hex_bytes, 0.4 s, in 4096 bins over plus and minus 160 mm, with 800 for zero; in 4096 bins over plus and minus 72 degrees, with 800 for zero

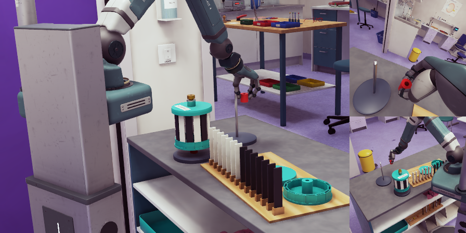R 224 426 1870, -10 94 33, 96 0 28, 21, tips 15 28 124, 21 63 125, 4 64 125. Base. Camera 628, -2 25 97, 100 6 0

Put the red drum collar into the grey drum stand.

C5A859715841800758F107FF8107FF7FF7E8801800800800800800800
